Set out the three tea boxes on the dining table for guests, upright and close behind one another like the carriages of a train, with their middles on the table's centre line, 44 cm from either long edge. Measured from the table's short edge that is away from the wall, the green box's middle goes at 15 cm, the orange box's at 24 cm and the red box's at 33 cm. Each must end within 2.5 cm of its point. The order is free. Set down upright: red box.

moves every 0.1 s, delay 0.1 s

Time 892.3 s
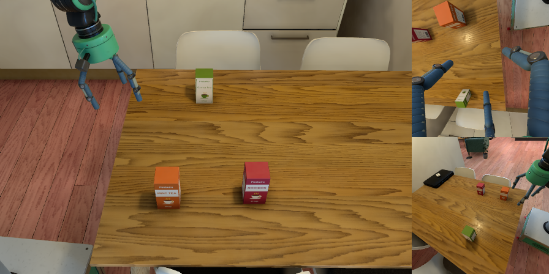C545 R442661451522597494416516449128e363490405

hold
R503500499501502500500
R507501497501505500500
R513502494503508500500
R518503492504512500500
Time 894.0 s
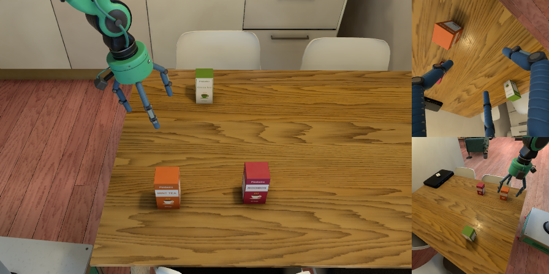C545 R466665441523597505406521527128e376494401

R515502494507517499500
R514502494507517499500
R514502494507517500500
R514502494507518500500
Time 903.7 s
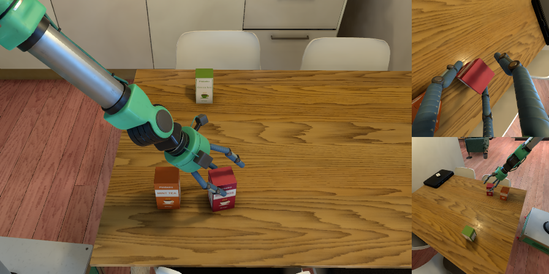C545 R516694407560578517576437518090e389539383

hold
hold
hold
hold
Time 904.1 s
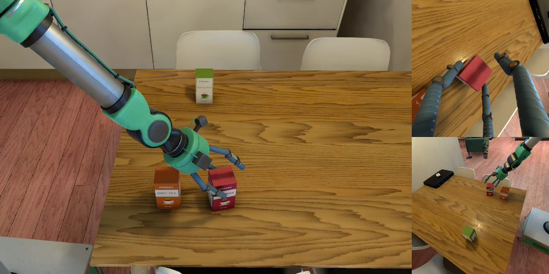C545 R516693405561578515576437518090e391536383

hold
R500499501500500500493
R500499502500500500479
hold
hold
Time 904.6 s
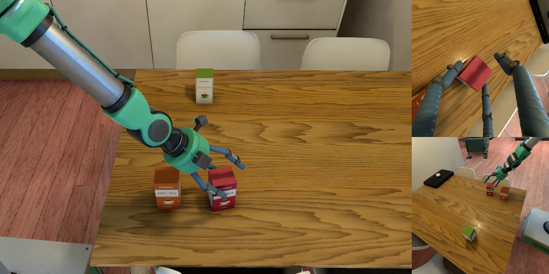C545 R516693405561578515576437518090e391536384

R500499500
hold
hold
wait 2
R500493501
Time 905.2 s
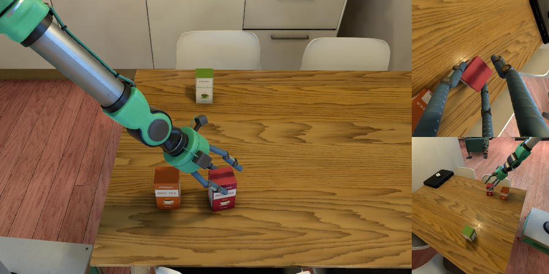C545 R516693406561578515576437518071e391536384

R500486503
R500478509
R499474517500502500500
R498475529500504500500
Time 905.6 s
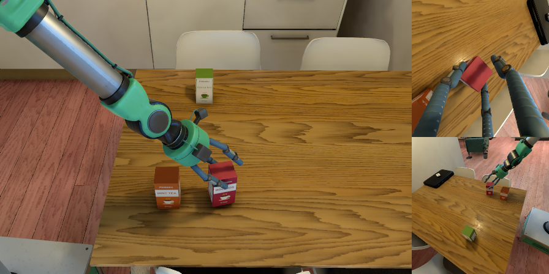C545 R516687408561578514576437518071e390533384

R497479540500505500500
R497486547500506500500
R497491549500507500500
R497496548500507499500
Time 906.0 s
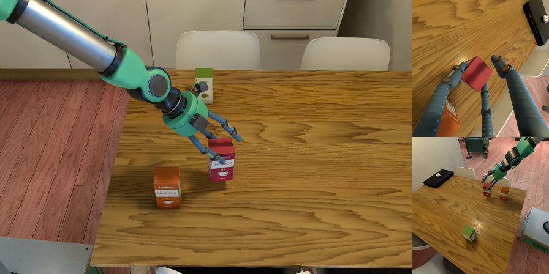C545 R515680424562578509577438512071e376539389

R498499548501507499500
R498501549501507499500
R497503549501506500500
R498506547500505500500
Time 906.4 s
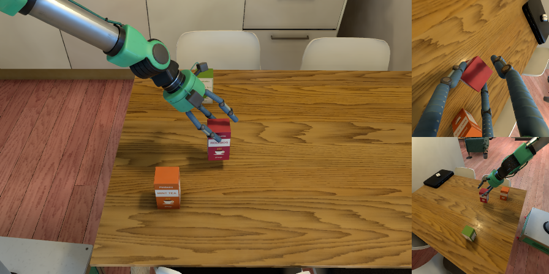C545 R514680444563578502577437504071e375546397

R497508542500504500500
R498510536501503499500
R498511528
R499510518
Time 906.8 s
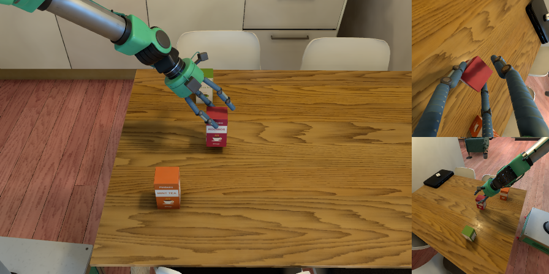C545 R513684461563577498577437499071e378552406

R500509510
hold
R499501500
hold
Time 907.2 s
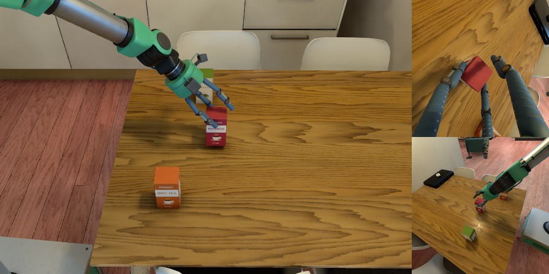C545 R513688465563577499577437499071e380555409

hold
R500499500
R500499500
R500502500
R500508500
R500511500
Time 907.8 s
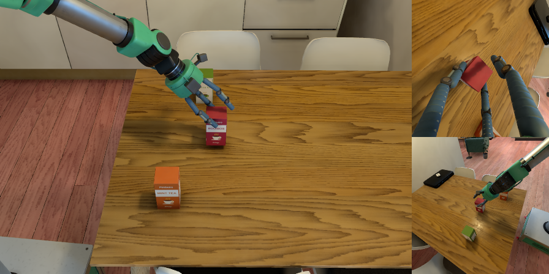C545 R513688465563577499577437499071e380556409

R500511500
R499507499
R499505499500500500523
hold
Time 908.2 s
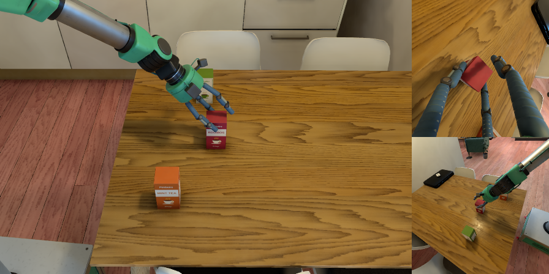C545 R513693465563577499577437499071e381558410

hold
hold
R499500500
hold
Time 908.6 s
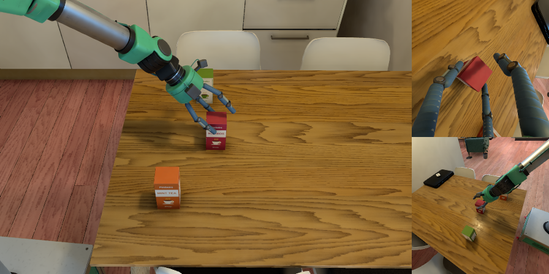C545 R513693465563577499577437499094e381558410

hold
hold
R500491499500500500534
R498481497
R494469491
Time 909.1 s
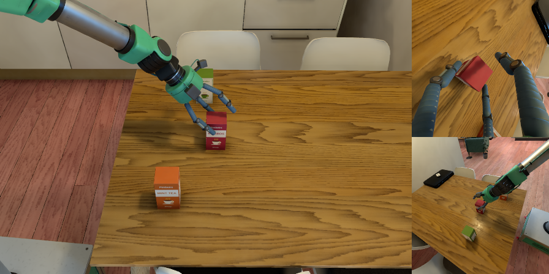C545 R513691465564577499577436499094e380555409

R489465483
R483466473500500501500
R477472464
R472483458
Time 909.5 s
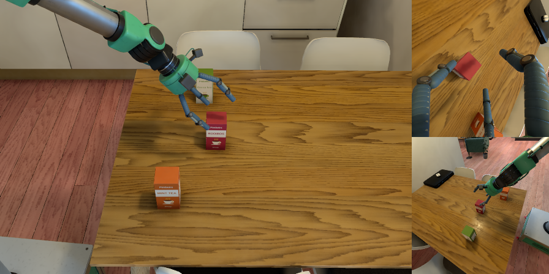C545 R509679458564577500577436499126e374546404

R471490455499500502500
R470496454
R471499454500500502500
R470503454
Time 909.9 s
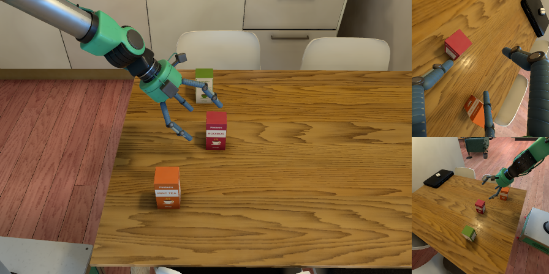C545 R496674438562578500578438500128e360535391

R471505454499500502500
R470507454
R472507456499500501500
R475510460
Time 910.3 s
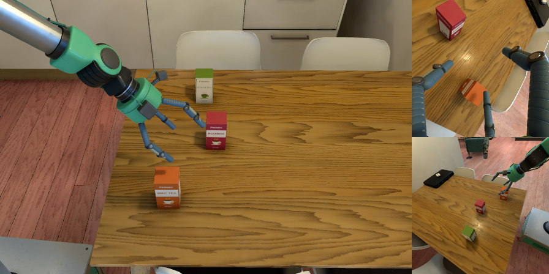C545 R485675422561579501579439500128e352531385

R480510467499500501500
R486509476
R492507485
R497505493
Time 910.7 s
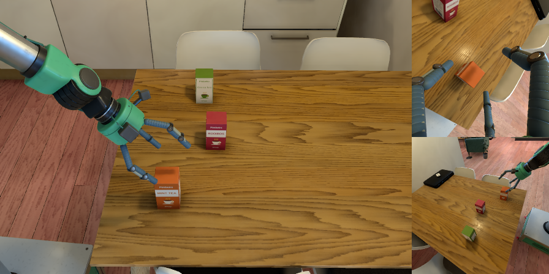C545 R477679408561579501579439501128e346529381

R499502497500500501500
hold
R500500500
hold
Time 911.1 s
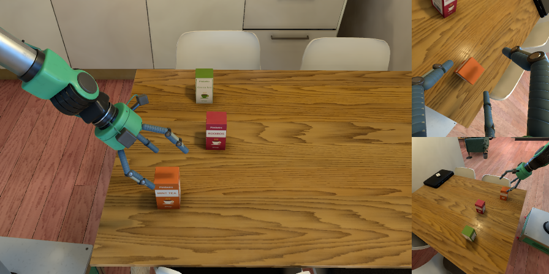C545 R476680406560580501580440501128e347528381

hold
R503509500e510503503
R506518501e519506506
R506526500e524509507
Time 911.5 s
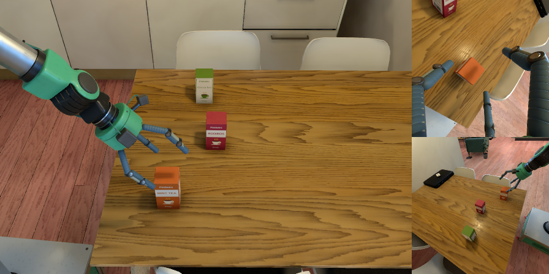C545 R476683406560580501580440501128e351529382

R503525500500501499461e522510507
R501520500e516508505
R501514501e510507503
R500506500e504504501
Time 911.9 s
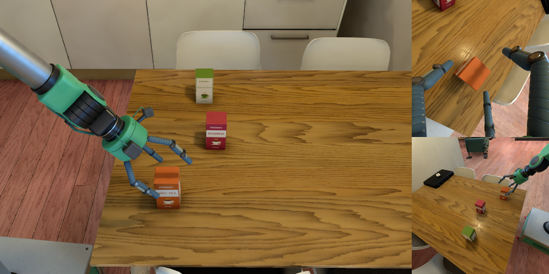C545 R478691406560580500580440500128e358532384

Re501502500
hold
hold
hold
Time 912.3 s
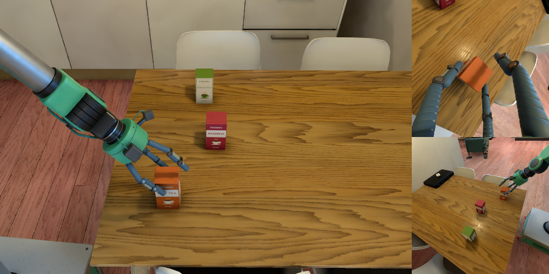C545 R478693406561579500579439500089e359533384

hold
R500500499500499500494
R500501499500498501480
hold
R500500500500500500500
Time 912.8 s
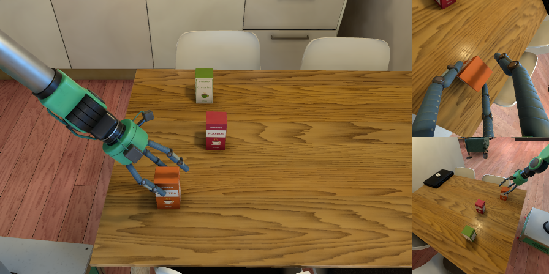C545 R478693406560580501580440502089e359533384

hold
hold
hold
R500500500
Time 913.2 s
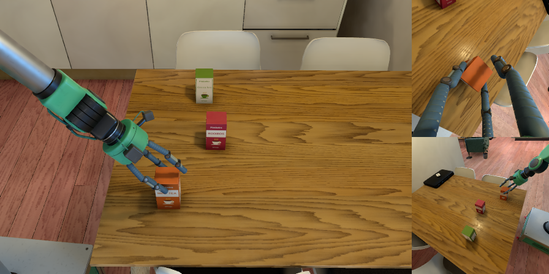C545 R478693406560580501580440501071e359533384

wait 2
R500494501
R501488502
R503479508
R504475515
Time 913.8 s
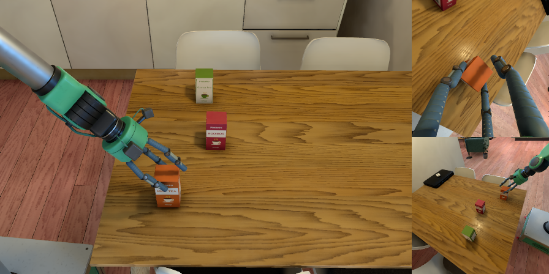C545 R478690406560580501580440501070e359531384

R506475528
R508479539
R511485547500501500500
R511491550
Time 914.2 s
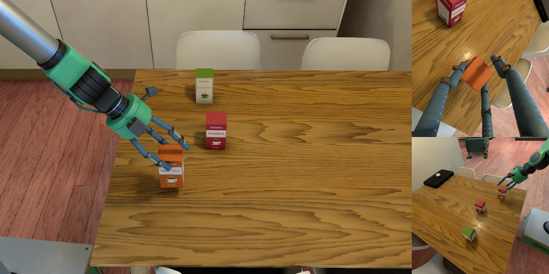C545 R481681422561580500580439501070e366519392

R511496551
R511499551
R511502551501501500500
R510504550
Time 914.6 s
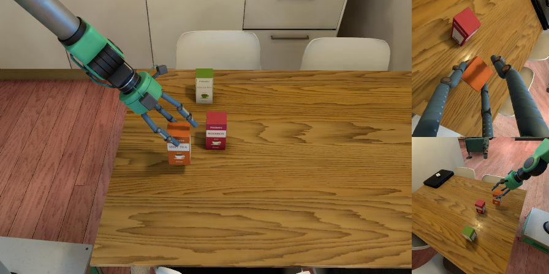C545 R485680440560580500580440500070e374518401

R509507548
R509508542
R508509535
R506510526
